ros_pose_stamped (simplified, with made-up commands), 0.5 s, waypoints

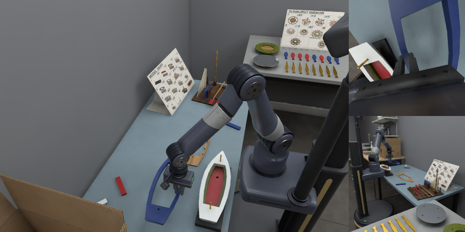R 411 251 886, 0 0 -100, 100 -7 0, 14. Base. Camera 238 832 1788, 23 -74 -64, -97 -26 -4
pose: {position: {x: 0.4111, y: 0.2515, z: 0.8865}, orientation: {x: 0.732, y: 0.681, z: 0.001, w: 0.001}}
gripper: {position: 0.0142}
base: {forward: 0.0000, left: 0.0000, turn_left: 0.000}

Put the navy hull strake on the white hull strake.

pose: {position: {x: 0.2343, y: 0.1818, z: 0.9344}, orientation: {x: 0.735, y: 0.678, z: 0.001, w: 0.001}}
gripper: {position: 0.0001}
base: {forward: 0.0000, left: 0.0001, turn_left: 0.000}
